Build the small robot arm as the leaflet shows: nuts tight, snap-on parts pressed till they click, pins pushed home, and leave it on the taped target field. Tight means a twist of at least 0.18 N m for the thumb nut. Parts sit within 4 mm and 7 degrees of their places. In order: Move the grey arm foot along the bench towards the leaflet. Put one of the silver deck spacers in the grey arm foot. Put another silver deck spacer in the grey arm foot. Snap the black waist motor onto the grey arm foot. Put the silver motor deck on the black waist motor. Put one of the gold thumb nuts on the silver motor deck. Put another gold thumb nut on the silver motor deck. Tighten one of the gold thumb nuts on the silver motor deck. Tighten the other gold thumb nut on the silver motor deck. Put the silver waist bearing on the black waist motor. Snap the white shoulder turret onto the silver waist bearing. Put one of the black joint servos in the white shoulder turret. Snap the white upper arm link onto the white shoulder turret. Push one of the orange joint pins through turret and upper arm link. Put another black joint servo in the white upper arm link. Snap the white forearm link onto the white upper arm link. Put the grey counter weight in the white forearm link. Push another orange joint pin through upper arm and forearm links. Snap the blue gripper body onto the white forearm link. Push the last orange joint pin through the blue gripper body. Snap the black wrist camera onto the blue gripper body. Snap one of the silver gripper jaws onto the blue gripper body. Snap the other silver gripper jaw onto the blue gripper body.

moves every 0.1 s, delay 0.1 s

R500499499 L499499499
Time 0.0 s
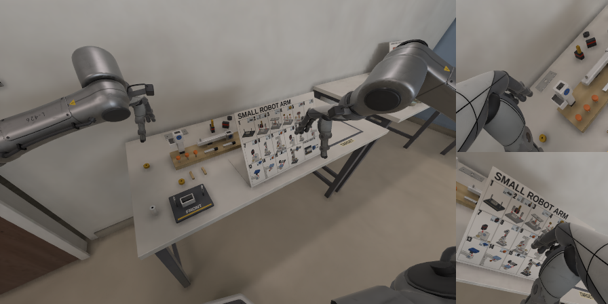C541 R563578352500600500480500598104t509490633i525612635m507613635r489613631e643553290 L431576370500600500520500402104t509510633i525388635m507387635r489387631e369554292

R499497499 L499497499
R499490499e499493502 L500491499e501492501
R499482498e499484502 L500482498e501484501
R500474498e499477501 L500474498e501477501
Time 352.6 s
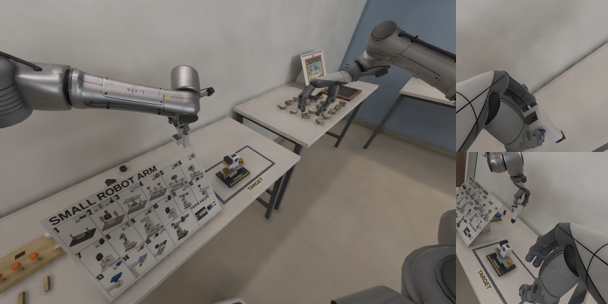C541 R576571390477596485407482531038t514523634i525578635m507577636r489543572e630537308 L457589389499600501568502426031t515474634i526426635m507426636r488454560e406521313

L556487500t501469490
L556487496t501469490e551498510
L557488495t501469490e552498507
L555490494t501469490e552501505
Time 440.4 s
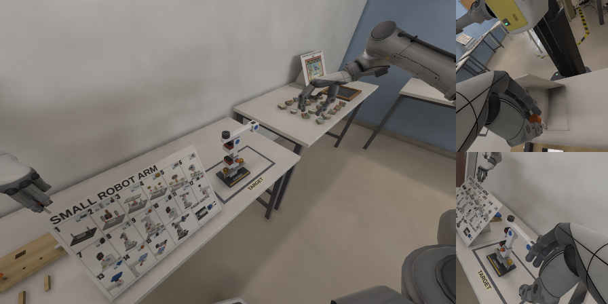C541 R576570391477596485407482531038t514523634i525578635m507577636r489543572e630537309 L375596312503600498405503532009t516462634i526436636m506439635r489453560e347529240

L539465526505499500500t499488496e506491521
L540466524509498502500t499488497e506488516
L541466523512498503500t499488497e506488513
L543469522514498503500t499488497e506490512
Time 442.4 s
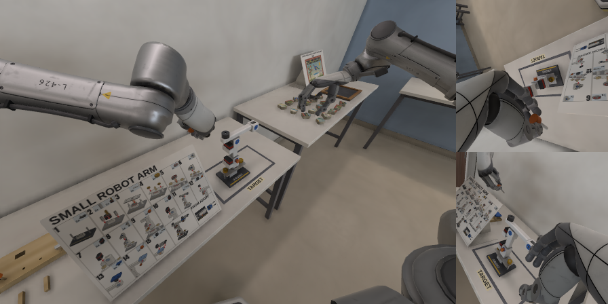C541 R576570391477596485407482531038t514523634i525578635m507577636r489543572e630537309 L474570357457558569418444496009t516463634i526436635m507439635r489453560e392513302

L550533505511498513500t499488497
L550533505511498513500t498488496
L551533505511498513500t498488496
L550533506510498513500t498488496e582521513
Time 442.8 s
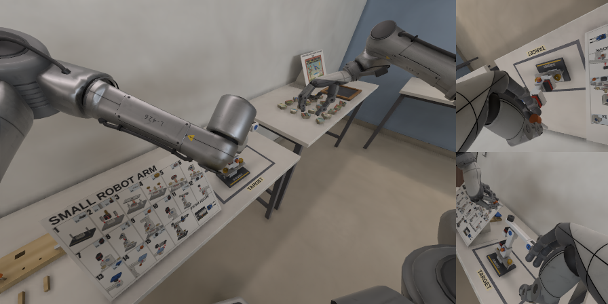C541 R576570391477596485407482531038t514523634i525578635m507577636r489543572e630537309 L494582360445538575429431483009t516463634i526436635m507438635r489453560e422520317

L549534507508499513500t498488496e580523506
L547532508507499512500t498488496
L542530509507499511500t498488496
L528524512505499509500t498489496e545534496
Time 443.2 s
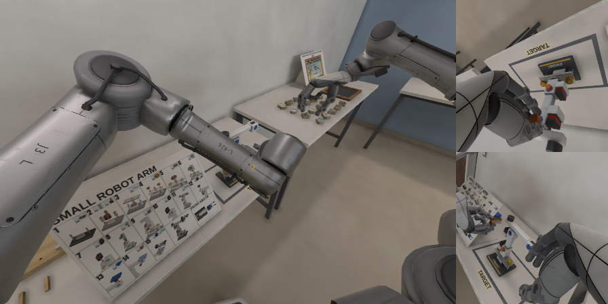C541 R575571391477596485407482531038t514523634i525578635m507577636r489543572e629537309 L514595363437518576444422472009t516462634i526436635m507438635r489453560e454529320

L513517515504500507500t498489496e521534499
L498509516t498488496e499528503
L490503514t498488496e490517504
L490500508t498488496
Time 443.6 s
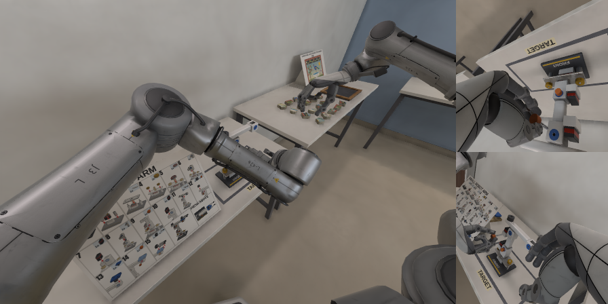C541 R575571391477596485407482531038t514523634i525578635m507577636r489543572e629537309 L522602369435507576452419467009t516463634i526436635m507438635r489453560e465540319

Lt498488496
Lt498488496
Lt498488496
Lt498488496
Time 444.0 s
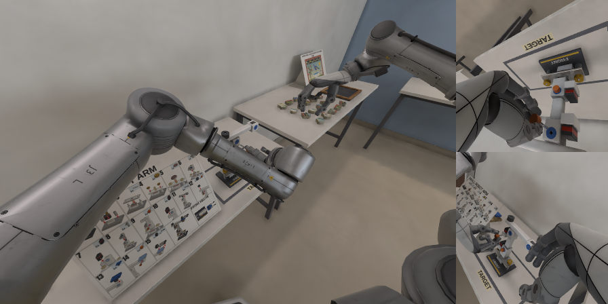C541 R575570391477596486407482531038t514523634i525578635m507577636r489543572e629537309 L520603371435507576452419467009t516463634i526436635m507438635r489453560e463542320

Lt498489496
L498499499t498489496
L497499499t498489496
Lt498488496
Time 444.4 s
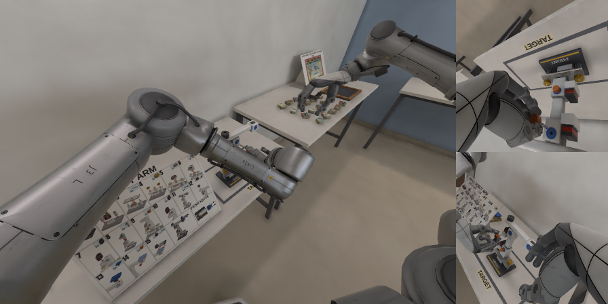C541 R575570391477596485407482531038t514523634i525578635m507577636r489543572e629537309 L520603371436507576452419467009t516463634i526436635m507438635r489453560e462542320

Lt498488496
Lt498489496
Lt497489496
L498498499500501501500t497489496
L496498501500504501500t497489497
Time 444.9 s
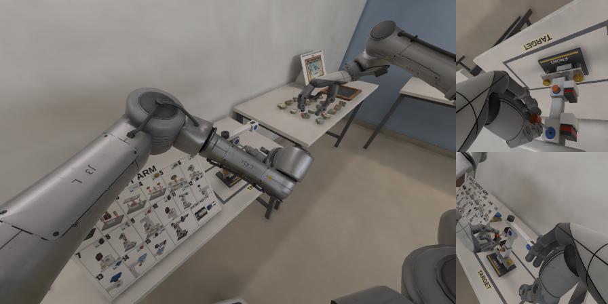C541 R575570391477596485407482531038t514523634i525578635m507577636r489543572e629537309 L519603372436507576452419467009t516463633i526436635m507438635r489453560e462542320

L494498504501505500500t497489497
L493498505t497489497
L494498505500501500500t497488496
L495499504t497488496
